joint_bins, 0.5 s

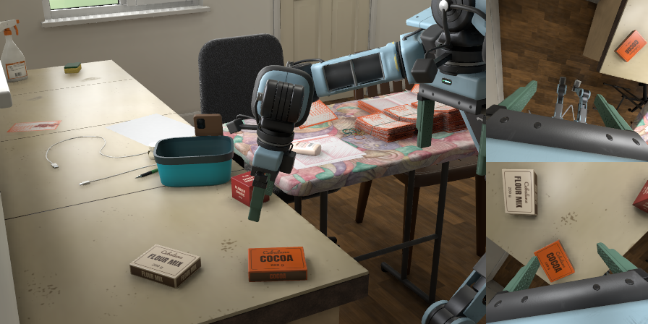R joints 103 38 -70 104 65 -102 98, 549 -206 827, 17 -11 -98, -62 -78 -2, 110. L joints 142 37 -82 118 113 -100 85, 401 130 1015, 0 0 -100, 0 -100 0, 110. Torso joints 328. Camera 985 720 1326, -37 -85 -38, -91 41 -4

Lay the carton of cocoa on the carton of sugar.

120 108 117 118 115 143 102 255 128 128 128 128 128 128 128 255 128
